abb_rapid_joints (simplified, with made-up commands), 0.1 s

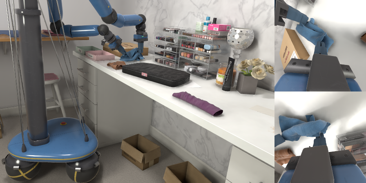R joints -20 37 55 -1 -88 -70, 629 -16 824, 8 0 -100, 100 0 8, 2. L joints -39 -4 100 -32 -62 -20, 498 6 817, 72 1 -69, -63 -40 -66, 2. Torso joints 672. Base. Camera -353 -1533 1126, 51 80 -32, 85 -52 6
T_ROB_R: MoveAbsJ [-20.5,37.3,55.3,-1.4,-88.5,-69.6], v10, fine, tool0;
T_ROB_R: g_MoveTo 2.0;
T_ROB_L: MoveAbsJ [-39.3,-3.8,100.5,-31.5,-62.1,-20.4], v10, fine, tool0;
T_ROB_L: g_MoveTo 2.0;
Set_torso [671.9];
Set_base [0.0,0.0,0.0];

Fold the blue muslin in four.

T_ROB_R: g_MoveTo 3.4;
T_ROB_L: MoveAbsJ [-37.8,-3.0,102.7,-27.7,-67.0,-16.7], v200, fine, tool0;
T_ROB_L: g_MoveTo 3.4;
